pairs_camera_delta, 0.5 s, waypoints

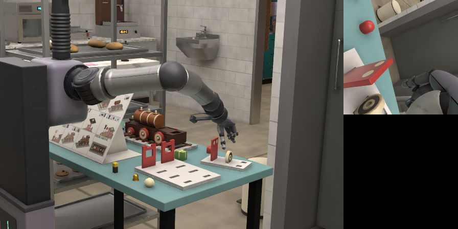R 210 107 1943, 24 97 8, 47 -18 86, 60, tips 13 -10 103, 13 89 104, 5 37 68, -9 34 63. Base. Camera 615, 2 -97 -22

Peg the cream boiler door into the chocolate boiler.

position x=+0 y=+14 z=+3 rotation rx=+0.0 ry=+0.1 rz=-0.2 grip=-18 thumb thumb_x=+0 thumb_y=+12 thumb_z=+1 index index_x=+0 index_y=-12 index_z=+1 middle middle_x=+0 middle_y=+0 middle_z=-6 ring ring_x=+0 ring_y=+0 ring_z=-8 | base forward=+0 left=+0 turn_left=+0.0
